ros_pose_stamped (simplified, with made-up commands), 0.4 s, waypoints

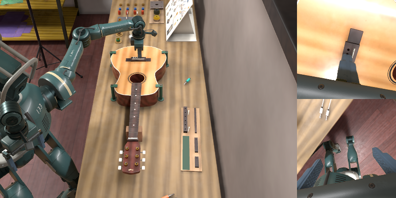R 324 -141 1152, 0 0 -100, 0 -100 0, 110. L 78 762 920, -1 1 -100, 59 -81 -2, 0. Base. Camera 1122 -474 2132, -45 56 -69, 79 61 -2
right_pose: {position: {x: 0.3236, y: -0.1412, z: 1.1519}, orientation: {x: -1.000, y: 0.000, z: 0.000, w: 0.002}}
right_gripper: {position: 0.1100}
left_pose: {position: {x: 0.0780, y: 0.7618, z: 0.9196}, orientation: {x: -0.950, y: -0.312, z: 0.004, w: 0.007}}
left_gripper: {position: 0.0000}
base: {forward: 0.0000, left: 0.0000, turn_left: 0.000}

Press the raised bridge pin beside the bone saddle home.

right_pose: {position: {x: 0.3238, y: -0.1392, z: 1.1522}, orientation: {x: -1.000, y: 0.000, z: 0.000, w: 0.001}}
left_pose: {position: {x: 0.0790, y: 0.7615, z: 0.9216}, orientation: {x: -0.950, y: -0.311, z: 0.006, w: 0.005}}
left_gripper: {position: 0.0004}
